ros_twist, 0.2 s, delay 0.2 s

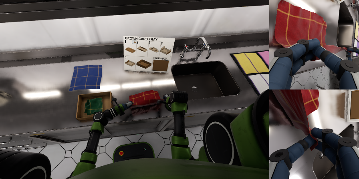R 424 -284 128, 64 -8 -76, 74 -20 64, 0, tips 0 -5 146, 12 4 147, -12 3 148. L 426 -34 126, 46 -68 -57, 1 -64 77, 0, tips 0 5 146, 12 0 146, -12 -5 148. Base. Camera 96 -10 928, 48 -7 -88, -15 -99 0

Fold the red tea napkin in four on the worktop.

right_twist: {linear: {x: 0.058, y: 0.002, z: 0.062}, angular: {x: 0.02, y: -0.16, z: 0.00}}
right_gripper: {position: 0.000}
right_thumb: {thumb_x: 0.000, thumb_y: 0.000, thumb_z: 0.000}
right_index: {index_x: 0.000, index_y: 0.000, index_z: 0.000}
right_middle: {middle_x: 0.000, middle_y: 0.000, middle_z: 0.000}
left_twist: {linear: {x: 0.061, y: 0.001, z: 0.063}, angular: {x: 0.00, y: 0.00, z: 0.00}}
left_gripper: {position: 0.000}
left_thumb: {thumb_x: 0.000, thumb_y: 0.000, thumb_z: 0.000}
left_index: {index_x: 0.000, index_y: 0.000, index_z: 0.000}
left_middle: {middle_x: 0.000, middle_y: 0.000, middle_z: 0.000}
cmd_vel: {linear: {x: 0.000, y: 0.000}, angular: {z: 0.00}}
